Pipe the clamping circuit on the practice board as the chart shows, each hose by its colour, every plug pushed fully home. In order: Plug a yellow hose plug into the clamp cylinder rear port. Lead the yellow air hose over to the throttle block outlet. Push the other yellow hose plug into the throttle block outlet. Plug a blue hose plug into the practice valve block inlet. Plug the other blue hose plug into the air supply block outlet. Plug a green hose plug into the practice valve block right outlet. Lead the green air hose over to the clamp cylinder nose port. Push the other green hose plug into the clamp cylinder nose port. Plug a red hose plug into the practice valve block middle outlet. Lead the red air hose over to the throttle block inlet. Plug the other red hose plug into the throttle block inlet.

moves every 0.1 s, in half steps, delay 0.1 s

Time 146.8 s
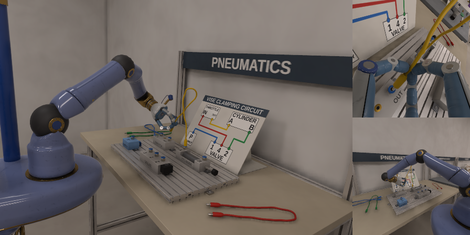C513 R503581549571545447440500420003t500487633i506506632m495504633e448514511

R502510498
hold
hold
hold
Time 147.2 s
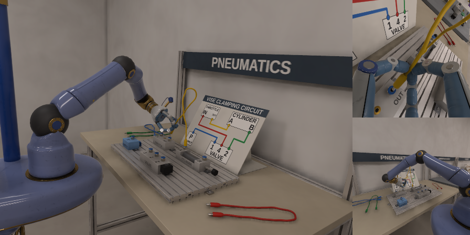C513 R503583548571545447440500420003t500487633i506506632m495504633e449515512

R498506500
R498510500
R500514500
R500514500
R498512500
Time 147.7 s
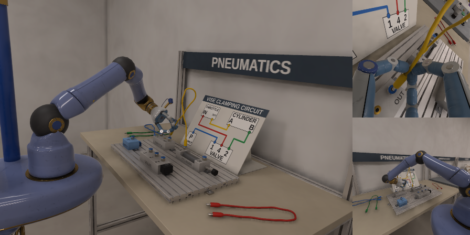C513 R503585548571545447440500420003t500487633i506506632m495504633e449516512

R496506502
R491502509e502508504
R486500516t500507496i494495495m507494494
R480500520t500508495i493494494m509493492
